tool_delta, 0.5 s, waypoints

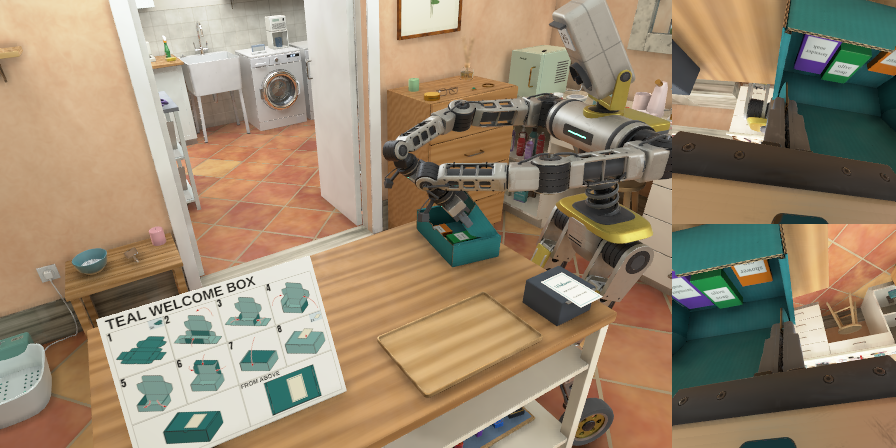R 270 663 1341, 59 79 18, -33 3 94, 2. L 332 662 1136, 59 79 17, -25 -3 97, 2. Base. Camera 800, -3 49 87, 100 6 0

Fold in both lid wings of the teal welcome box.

R500500500500500500528 L501500500500500500498 B500500500
